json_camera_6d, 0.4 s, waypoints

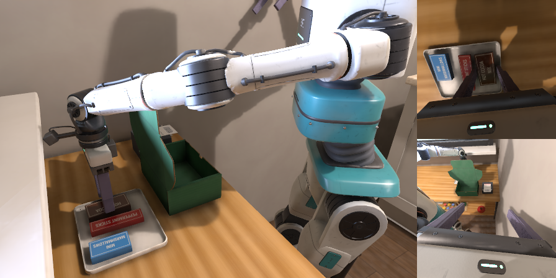R 210 -475 1058, -62 79 -3, -40 -28 87, 128. L -264 155 752, 0 89 46, -50 -40 77, 60. Base. Camera 524, 0 -89 -46
{"right": {"position": [0.210, -0.475, 1.058], "rotation": [-0.675, -0.551, -0.490, -0.404, -0.280, 0.871], "gripper": 0.128}, "left": {"position": [-0.264, 0.155, 0.752], "rotation": [-0.864, 0.233, -0.446, -0.503, -0.396, 0.768], "gripper": 0.060}, "base": [0.000, 0.000, 0.000]}

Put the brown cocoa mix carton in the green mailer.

{"right": {"position": [0.210, -0.475, 1.059], "rotation": [-0.673, -0.553, -0.491, -0.405, -0.280, 0.870], "gripper": 0.128}, "left": {"position": [-0.264, 0.172, 0.761], "rotation": [-0.869, 0.228, -0.440, -0.495, -0.399, 0.772], "gripper": 0.060}, "base": [0.000, 0.000, 0.000]}
